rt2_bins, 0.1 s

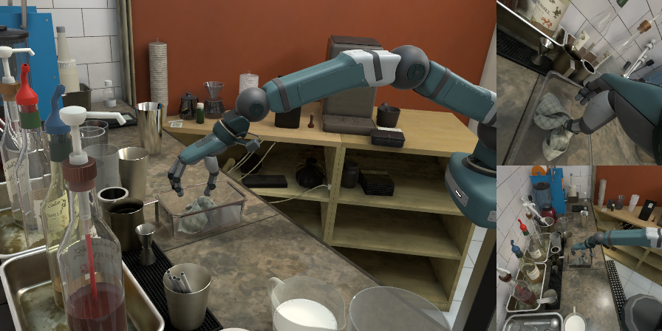R 758 295 981, 8 2 -100, 93 36 8, 45, tips 15 17 124, 21 77 125, 4 77 125. Camera 501 1145 1445, 14 -90 -41, -98 -18 5

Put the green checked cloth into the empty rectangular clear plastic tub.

0 128 127 141 128 128 128 120 128 126 128 128 130 128 128 131 128
